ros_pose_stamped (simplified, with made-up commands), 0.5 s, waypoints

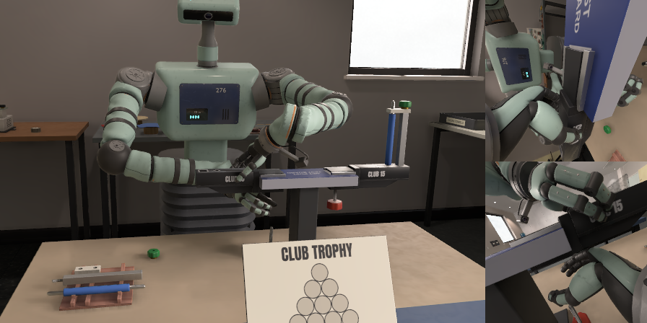R 497 101 138, 49 80 -34, 86 -50 8, 38, tips 13 12 105, 18 60 105, 3 63 106. L 495 19 220, 0 -67 -75, 100 -1 0, 34, tips 12 -13 105, 17 -59 105, 3 -60 105. Base. Camera 1562 -181 498, -96 19 -22, 19 98 2
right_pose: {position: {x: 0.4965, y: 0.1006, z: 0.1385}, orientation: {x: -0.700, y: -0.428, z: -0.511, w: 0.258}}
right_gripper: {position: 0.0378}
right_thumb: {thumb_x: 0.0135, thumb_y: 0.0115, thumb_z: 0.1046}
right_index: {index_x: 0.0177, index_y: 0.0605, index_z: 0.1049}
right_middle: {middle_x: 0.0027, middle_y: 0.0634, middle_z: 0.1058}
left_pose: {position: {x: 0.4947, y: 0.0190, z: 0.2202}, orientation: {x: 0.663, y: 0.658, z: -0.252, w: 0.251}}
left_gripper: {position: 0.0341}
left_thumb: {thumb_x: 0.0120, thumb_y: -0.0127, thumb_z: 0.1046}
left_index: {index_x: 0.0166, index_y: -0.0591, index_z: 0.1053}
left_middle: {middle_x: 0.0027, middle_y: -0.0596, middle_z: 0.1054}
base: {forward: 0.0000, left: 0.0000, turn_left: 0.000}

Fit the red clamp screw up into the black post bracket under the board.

right_pose: {position: {x: 0.4963, y: 0.1009, z: 0.1384}, orientation: {x: -0.700, y: -0.427, z: -0.511, w: 0.258}}
right_gripper: {position: 0.0494}
right_thumb: {thumb_x: 0.0129, thumb_y: 0.0088, thumb_z: 0.1046}
right_index: {index_x: 0.0177, index_y: 0.0696, index_z: 0.1056}
right_middle: {middle_x: 0.0037, middle_y: 0.0710, middle_z: 0.1057}
left_pose: {position: {x: 0.4943, y: 0.0206, z: 0.2218}, orientation: {x: 0.664, y: 0.658, z: -0.252, w: 0.251}}
left_gripper: {position: 0.0192}
left_thumb: {thumb_x: 0.0149, thumb_y: -0.0467, thumb_z: 0.0936}
left_index: {index_x: 0.0172, index_y: -0.0374, index_z: 0.0980}
left_middle: {middle_x: 0.0036, middle_y: -0.0479, middle_z: 0.1009}
base: {forward: 0.0001, left: 0.0000, turn_left: 0.000}
